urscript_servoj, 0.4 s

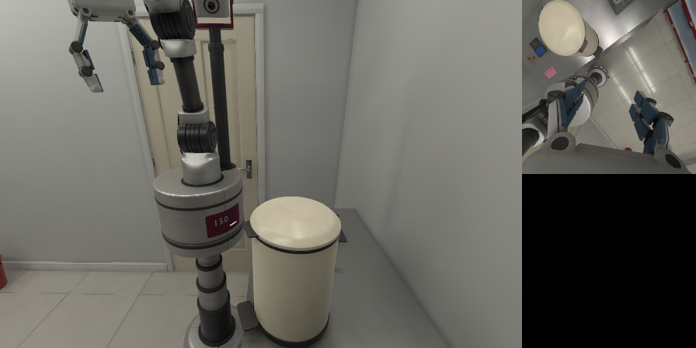R joints 48 8 72 5 104 -45, 303 -269 1621, 3 10 -99, -4 -99 -10, 90. Torso joints 351. Camera 797 -403 1614, -68 63 -37, 68 73 -1
servoj([0.8375, 0.1357, 1.2493, 0.0901, 1.8147, -0.7798])
rq_move(64)
set_torso([0.351])

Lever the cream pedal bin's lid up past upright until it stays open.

servoj([0.9374, 0.1785, 1.5375, 0.3077, 1.6629, -0.8030])
rq_move(189)
